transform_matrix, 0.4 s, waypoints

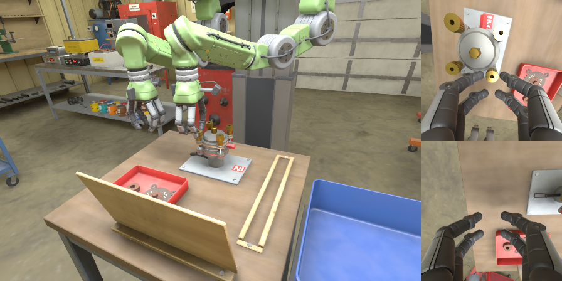R 452 -219 947, 0 0 -100, -1 100 0, 32, tips 18 -24 146, 18 24 147, -18 24 146, -18 -24 147. L 448 -50 957, 0 0 -100, 99 17 0, 27, tips 19 21 147, 18 -22 147, -18 -13 145, -18 14 144. Base. Camera 973 296 1251, -77 -42 -47, -45 89 -5
right matrix: -1.000 -0.005 -0.001 0.452 -0.005 1.000 -0.002 -0.219 0.001 -0.002 -1.000 0.947; gripper: 0.032; thumb: 0.018 -0.024 0.146; index: 0.018 0.024 0.147; middle: -0.018 0.024 0.146; ring: -0.018 -0.024 0.147
left matrix: -0.167 0.986 -0.003 0.448 0.986 0.167 0.001 -0.050 0.002 -0.003 -1.000 0.957; gripper: 0.027; thumb: 0.019 0.021 0.147; index: 0.018 -0.022 0.147; middle: -0.018 -0.013 0.145; ring: -0.018 0.014 0.144
base: 0.000 0.000 0.000

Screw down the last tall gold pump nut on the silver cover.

right matrix: -1.000 -0.005 -0.001 0.451 -0.005 1.000 -0.003 -0.219 0.001 -0.003 -1.000 0.947; thumb: 0.019 -0.025 0.147
left matrix: -0.902 0.433 0.002 0.462 0.433 0.902 0.001 -0.040 -0.002 0.002 -1.000 0.956; gripper: 0.025; index: 0.018 -0.021 0.147; middle: -0.018 -0.020 0.146; ring: -0.018 0.020 0.146
